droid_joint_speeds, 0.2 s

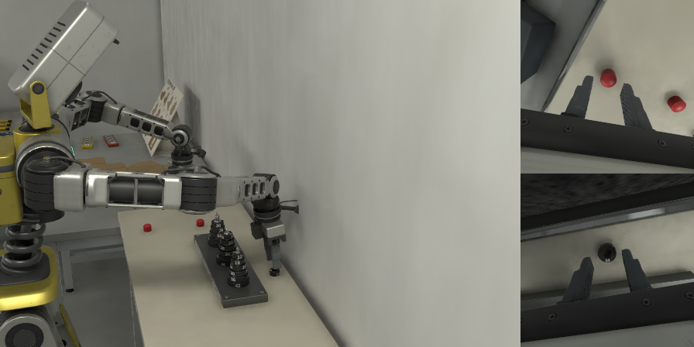R joints 86 18 -104 61 -91 70 -134, 578 -115 42, 12 0 -99, -1 -100 0, 40. L joints 88 63 -107 89 -90 72 -136, 455 377 43, 0 -1 -100, 31 -95 1, 39. Torso joints 458. Base. Camera 51 -1527 813, 31 89 -33, 94 -33 0

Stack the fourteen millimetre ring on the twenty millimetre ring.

[-0.16, -0.08, -0.03, -0.18, -0.05, -0.13, -0.06, 0.63, 0.00, 0.00, 0.00, -0.01, 0.00, 0.00, 0.00, 0.65, 0.000, 0.000, 0.000, 0.00]
